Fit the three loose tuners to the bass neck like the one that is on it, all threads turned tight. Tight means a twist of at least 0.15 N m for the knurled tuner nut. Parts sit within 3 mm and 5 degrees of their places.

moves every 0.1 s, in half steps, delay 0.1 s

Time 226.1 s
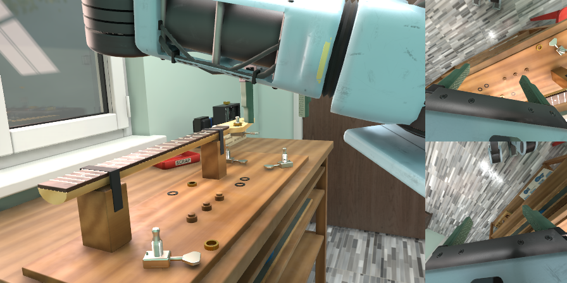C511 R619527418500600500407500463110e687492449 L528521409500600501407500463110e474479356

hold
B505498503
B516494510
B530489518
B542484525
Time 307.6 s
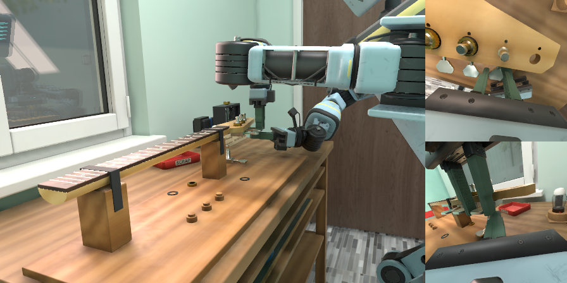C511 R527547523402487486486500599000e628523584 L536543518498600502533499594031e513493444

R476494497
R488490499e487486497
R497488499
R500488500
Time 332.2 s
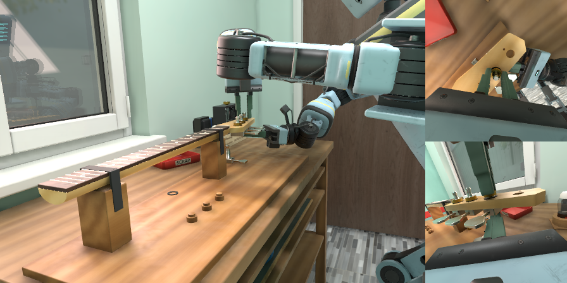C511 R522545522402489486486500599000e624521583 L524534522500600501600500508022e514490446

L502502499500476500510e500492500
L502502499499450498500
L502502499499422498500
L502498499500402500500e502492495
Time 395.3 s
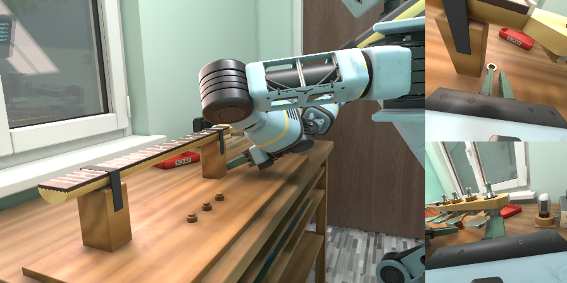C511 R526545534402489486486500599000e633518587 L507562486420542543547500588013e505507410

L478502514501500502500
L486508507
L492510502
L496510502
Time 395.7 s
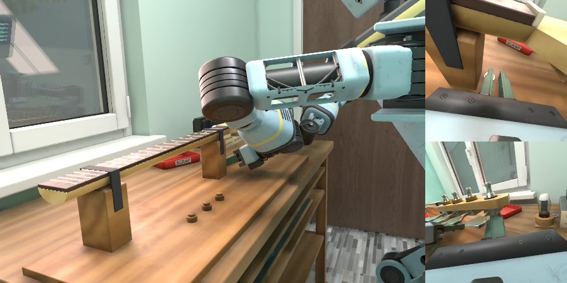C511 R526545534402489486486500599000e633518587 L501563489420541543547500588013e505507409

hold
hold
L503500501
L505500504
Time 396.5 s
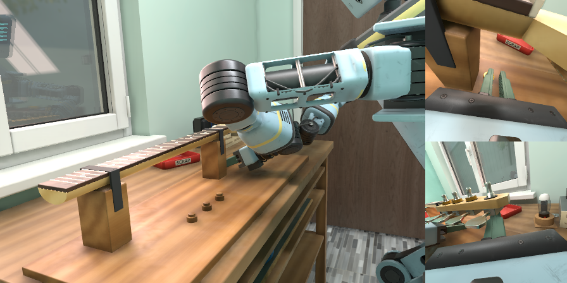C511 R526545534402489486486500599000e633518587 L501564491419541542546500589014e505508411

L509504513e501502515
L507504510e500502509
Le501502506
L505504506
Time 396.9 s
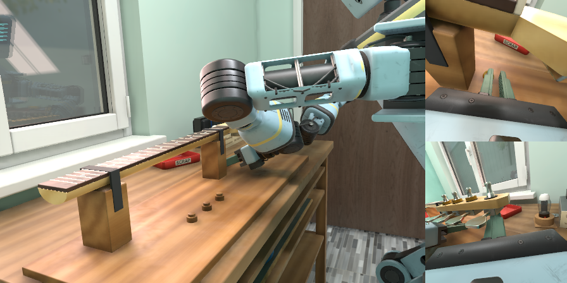C511 R526545534402489486486500599000e633518587 L502564493419541542546500589014e505507415

L510502502
L513498498
L518492491
L521488485
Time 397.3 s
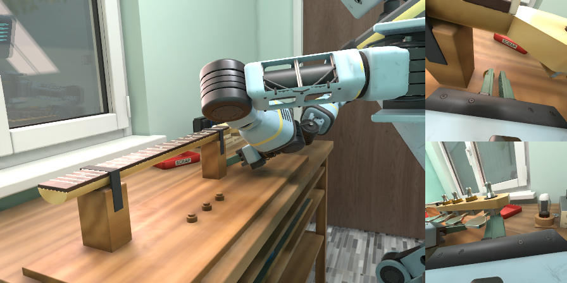C511 R526545534402489486486500599000e633518587 L504563493420541543547500588013e505507415

L523490479500494500500
L523494475500490500500
L520498478500492500500
L516498483500494500500
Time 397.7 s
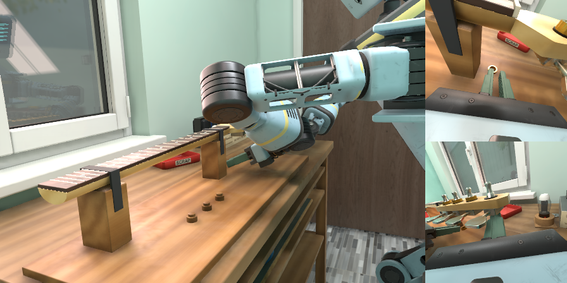C511 R526545534402489486486500599000e633518587 L509562488418541539543500590013e505508415

L510498488
L504500495499498498500
hold
hold
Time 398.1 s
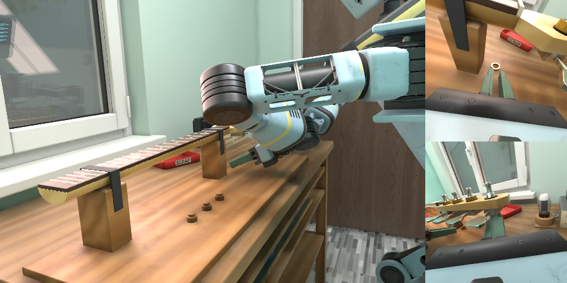C511 R526545534402489486486500599000e633518587 L510562486417542537541500591013e505509415

hold
L500498500501500502519
hold
L502500499
hold
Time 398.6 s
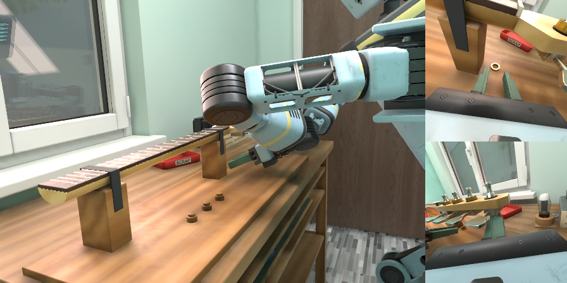C511 R526545534402489486486500599000e633518587 L510562486417542537541500591032e505510416

L500500500
L494502501500498500500
L490504503500494500500
L485506506500492500500
L481506507500492500500
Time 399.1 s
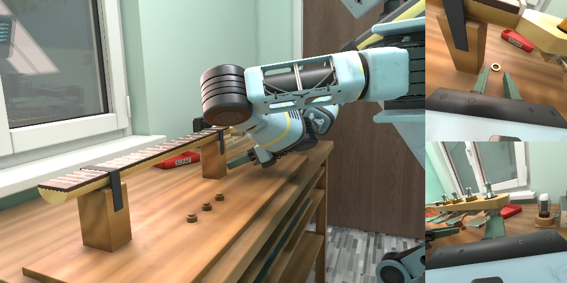C511 R526545534402489486486500599000e633518587 L509562487416542536539500592032e505510416

L480504506500494500500
L479504506500496500500
L477504507
L481504507
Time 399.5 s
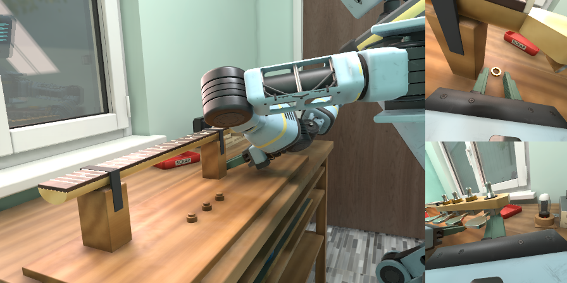C511 R526545534402489486486500599000e633518587 L504564488415542531535500594032e505511417

L485502506
L490500503
hold
hold
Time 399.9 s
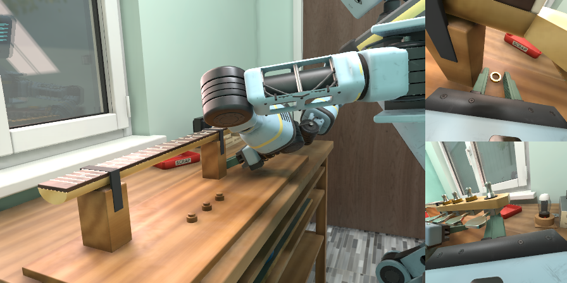C511 R526545534402489486486500599000e633518587 L501564490415542531534500594032e505510416

hold
hold
hold
L502500499500500500468
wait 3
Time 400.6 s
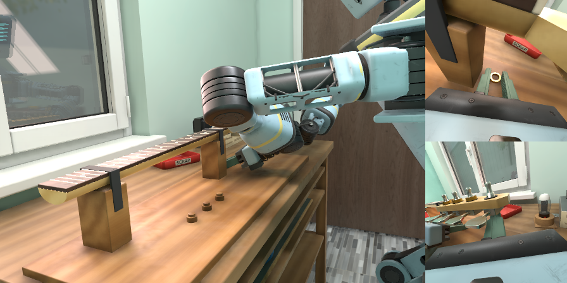C511 R526545534402489486486500599000e633518587 L501564490415542531535500594023e505510416

hold
hold
L508496498e501494506
L517496494500498500500
L533494490500488500500
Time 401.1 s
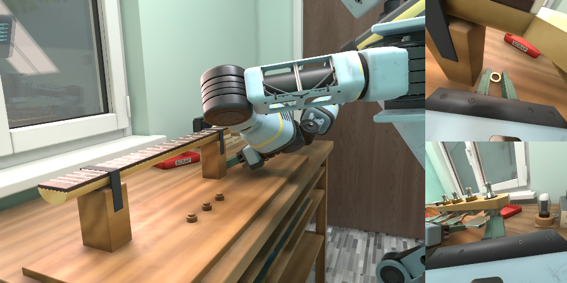C511 R526545534402489486486500599000e633518587 L502564489415542531534500594022e505510416

L548496484500478500500
L550496479500476500500e510508560
L541498475500478500500e513438588
L524496459500478500500e515402582
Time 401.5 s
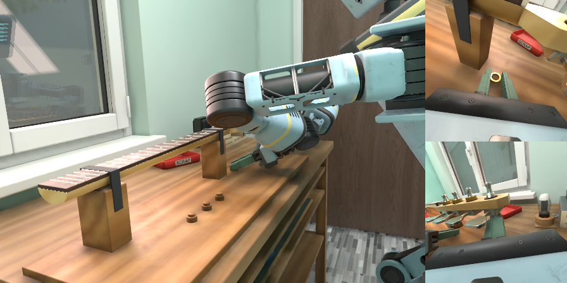C511 R526545534402489486486500599000e633518587 L511564485412543519521499598022e507513425

L508492440498478501500e512418546
R502492499 L505496430500474500500e516440535
L511498429500468500500e524446546
L522496433500456500500e528454555
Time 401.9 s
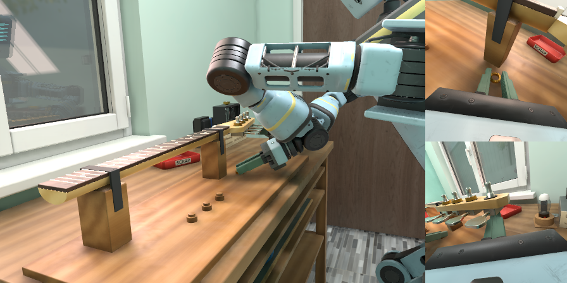C511 R526545534402489486486500599000e633518588 L514563473409542503503499600022e510496438

L531498437500444500500e527472553
L535500437500438500500e526484547
Re499498498 L536500439500438500500e524478535
L534502444499440498500e524474530
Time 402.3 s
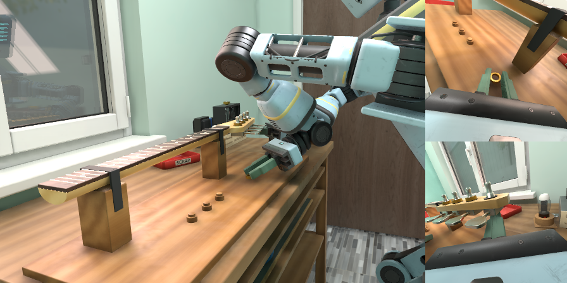C511 R526545534402489486486500599000e633518587 L520563459415542467464499593022e516489449

L532504452499448498500e521474523
L523504466500464500500e514484515
L511506483502482499500e505494504
hold
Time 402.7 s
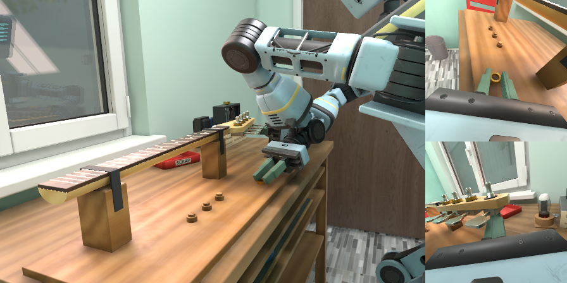C511 R526545534402489486486500599000e633518587 L526564450430542442436500577022e521484455

hold
hold
L500500500500500500518
hold
hold
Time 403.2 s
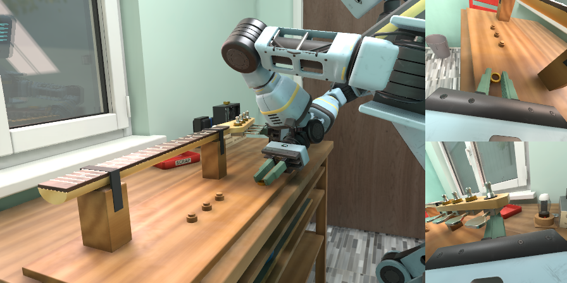C511 R526545534402489486486500599000e633518587 L526564450431543441435500576024e521484454

L502500499
hold
hold
L502498499507488492500
L503498501519474484500
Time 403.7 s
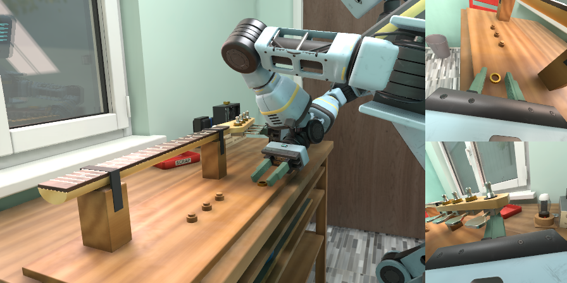C511 R526545534402489486486500599000e633518587 L526564450432544441434500575040e521484454

L503498501530458476500
L504500500540450468500
L504502500550448470500
L504504500554450474500e468488363
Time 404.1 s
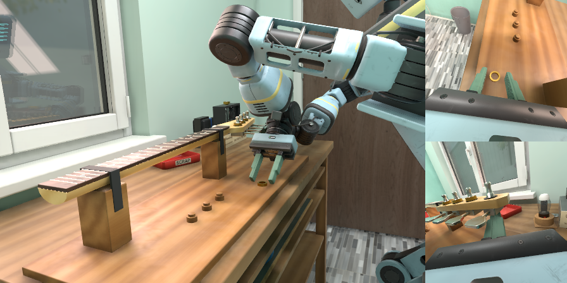C511 R526545534402489486486500599000e633518588 L526564451464570438413499550040e513480437

L504504500556452478500
L504504503559452483500
L504506503560452490500e496544347
L503506501558454495500
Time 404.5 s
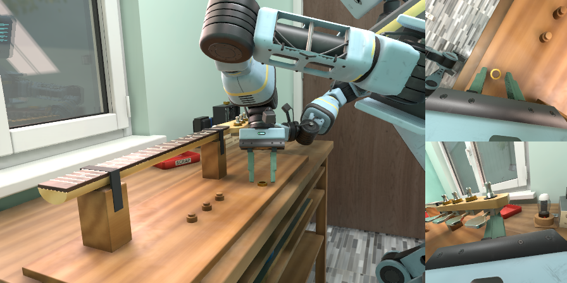C511 R526545534402489486486500599000e633518588 L527565452495595468401499514040e508480407

L504504498548462498500
L502502499534472501500
L500500500519486502500
L502500499
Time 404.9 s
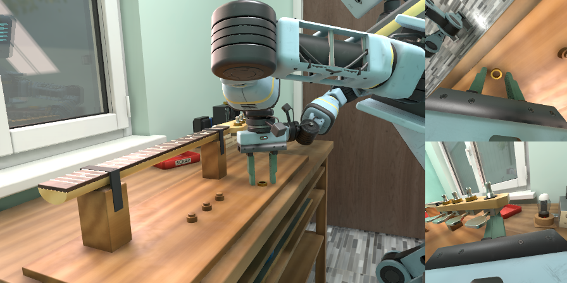C511 R526545534402489486486500599000e633518588 L527566451500600499401500489040e511489381

hold
hold
hold
L502500499500500500460
hold
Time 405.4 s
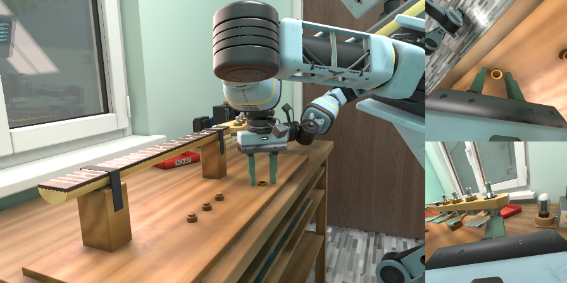C511 R526545534402489486486500599000e633518588 L527566452500600501401500488040e511489379

hold
hold
hold
hold
L499488498500496500500
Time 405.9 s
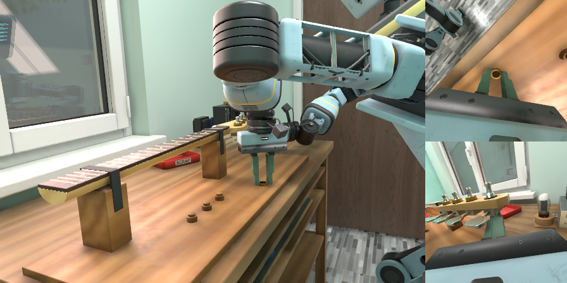C511 R526545534402489486486500599000e633518588 L527566452500600501401500488022e511489379

L499470498500490500500
L501436502499468498500e506490486
L502408508499446498500
L504408529500430500500
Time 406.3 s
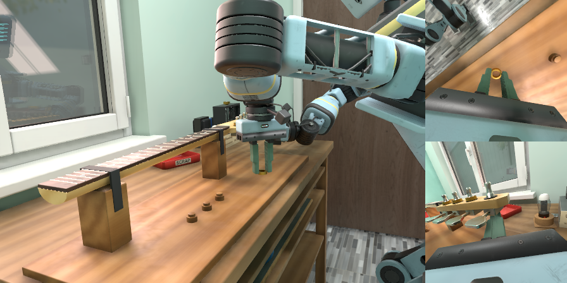C511 R526545534402489486486500599000e633518588 L527556452501600501404501471022e512488377

L508420559498422501500
L510440589498420501500e479462596
L512452611500418500500e482464615
L514460616502418499500e495460622
